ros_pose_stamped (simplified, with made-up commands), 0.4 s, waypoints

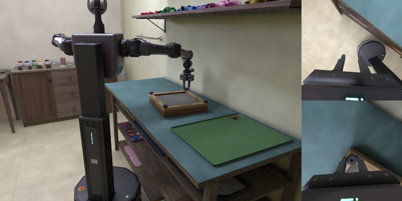R 525 -547 93, 0 0 -100, -39 -92 0, 32. L 434 232 119, 0 0 -100, -44 -90 0, 40. Base. Camera -1254 -619 608, 92 20 -34, 21 -98 0
right_pose: {position: {x: 0.5252, y: -0.5471, z: 0.0931}, orientation: {x: -0.980, y: 0.197, z: 0.001, w: 0.001}}
right_gripper: {position: 0.0322}
left_pose: {position: {x: 0.4338, y: 0.2318, z: 0.1186}, orientation: {x: -0.975, y: 0.224, z: 0.002, w: 0.002}}
left_gripper: {position: 0.0403}
base: {forward: 0.0000, left: 0.0000, turn_left: 0.000}

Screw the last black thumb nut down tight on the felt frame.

right_pose: {position: {x: 0.5246, y: -0.5481, z: 0.0928}, orientation: {x: -0.814, y: 0.580, z: 0.000, w: 0.002}}
right_gripper: {position: 0.0472}
left_pose: {position: {x: 0.4340, y: 0.2314, z: 0.1187}, orientation: {x: -0.975, y: 0.224, z: 0.002, w: 0.002}}
base: {forward: 0.0001, left: 0.0000, turn_left: 0.000}
